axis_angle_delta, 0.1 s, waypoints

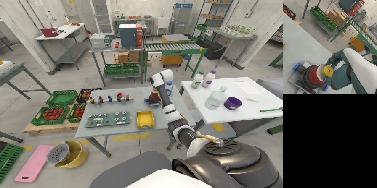R 558 -360 149, -1 -1 -100, 98 -18 0, 24, tips 16 27 124, 23 66 125, 5 65 125, -10 41 59, -21 40 53. Base. Head -22 46. Camera 66 -35 685, 64 -26 -72, -38 -93 0

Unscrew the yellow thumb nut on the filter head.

position: 0.0 0.0 0.0; rotation: 0.01 0.00 1.00 40.6; gripper: 0.9; thumb: 0.1 2.5 -0.9; index: -0.2 -1.3 -0.4; middle: 0.1 -1.1 -0.4; ring: 0.0 0.0 -0.2; little: 0.0 0.1 -0.2
base: 0.0 0.0 0.0
head: 0.4 0.1
